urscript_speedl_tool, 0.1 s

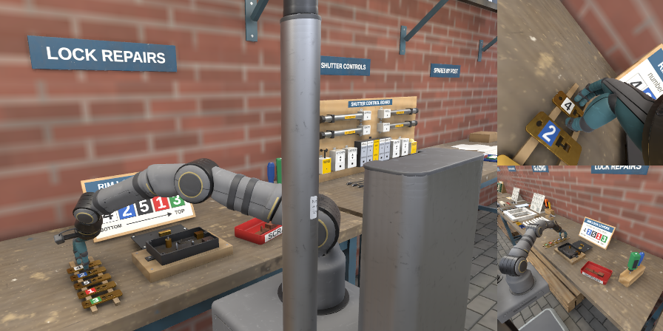R -480 450 883, 0 100 0, -62 0 78, 34, tips 13 17 104, 20 62 105, 6 63 105. Base. Camera 1352, -1 20 98, 100 3 0

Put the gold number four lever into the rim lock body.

speedl(in_tool([0.000, 0.000, 0.000, 0.00, 0.00, 0.00]), a=5)
rq_move(144)
set_thumb([0.000, 0.000, 0.000])
set_index([0.000, 0.000, 0.000])
set_middle([0.000, 0.000, 0.000])
set_base([0.000, 0.000, 0.00])
